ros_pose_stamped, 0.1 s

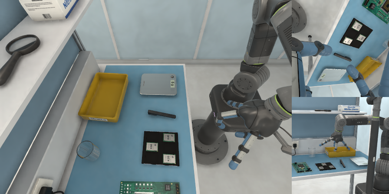R 244 327 1117, 37 2 -93, 89 -28 35, 43, tips 0 -31 134, 115 0 129, 0 28 133, -115 0 129. Camera 467 516 1582, 10 -56 -82, -99 -7 -7
pose: {position: {x: 0.2445, y: 0.3266, z: 1.1170}, orientation: {x: 0.785, y: 0.590, z: 0.157, w: 0.105}}
gripper: {position: 0.0429}
thumb: {thumb_x: 0.0000, thumb_y: -0.0305, thumb_z: 0.1343}
index: {index_x: 0.1146, index_y: 0.0000, index_z: 0.1292}
middle: {middle_x: 0.0000, middle_y: 0.0283, middle_z: 0.1328}
ring: {ring_x: -0.1146, ring_y: 0.0000, ring_z: 0.1292}

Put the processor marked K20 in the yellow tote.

pose: {position: {x: 0.2576, y: 0.3337, z: 1.1063}, orientation: {x: 0.831, y: 0.509, z: 0.198, w: 0.108}}
gripper: {position: 0.0326}
thumb: {thumb_x: 0.0000, thumb_y: -0.0312, thumb_z: 0.1362}
index: {index_x: 0.1133, index_y: 0.0000, index_z: 0.1302}
middle: {middle_x: 0.0000, middle_y: 0.0211, middle_z: 0.1291}
ring: {ring_x: -0.1133, ring_y: 0.0000, ring_z: 0.1302}
